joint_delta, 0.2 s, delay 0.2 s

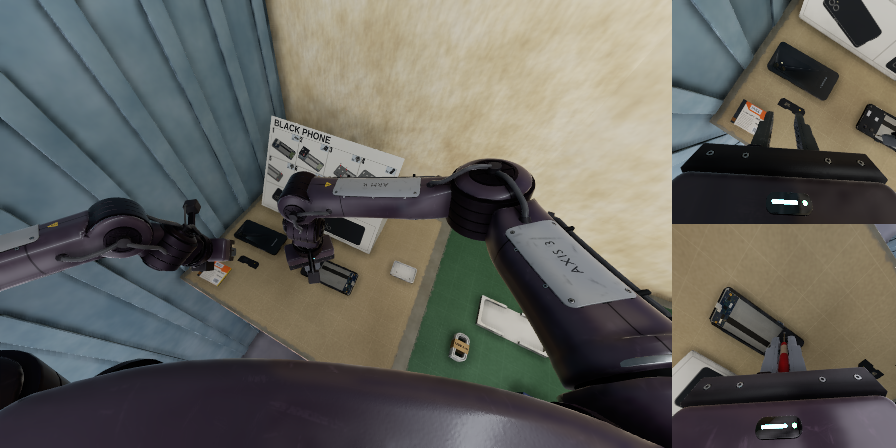R joints 82 -5 -103 78 -76 -6 151, 404 97 909, 0 0 -100, -38 93 0, 10. L joints 70 89 -91 133 -53 -33 -52, 404 322 970, 45 4 -89, 9 -100 0, 30. Torso joints 812. Base. Head 5 54. Camera 128 10 1513, 58 5 -81, 9 -100 0

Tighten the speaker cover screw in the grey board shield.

R549493457511534555245490 L502502502503495501503500 T499 B500500500 E501500
